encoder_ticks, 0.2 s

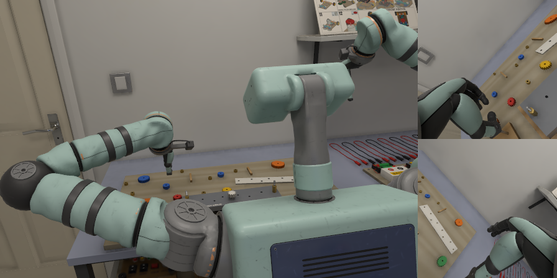R joints 144 90 -74 106 -120 123 -173, 461 -256 1188, 0 0 -100, 100 0 0, 81, tips 13 -10 103, 18 89 104, 3 90 105. L joints 110 103 -68 136 107 -87 89, 474 263 995, 6 0 -100, -100 1 -6, 9, tips 14 -24 91, 15 -54 92, 5 -36 62. Torso joints 124. Base. Camera -299 228 1382, 93 -11 -36, -14 -99 -6
3690,3067,1208,3254,683,3445,85,81,13,-10,103,18,89,104,3,90,105,3296,3215,1276,3590,3271,1058,3063,9,14,-24,91,15,-54,92,5,-36,62,124,0,0,2048

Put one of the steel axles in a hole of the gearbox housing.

3690,3067,1207,3254,682,3445,84,81,13,-10,103,18,89,104,3,90,105,3204,3261,1245,3598,3139,1189,3000,8,14,-24,90,15,-53,92,6,-36,62,124,0,0,2048
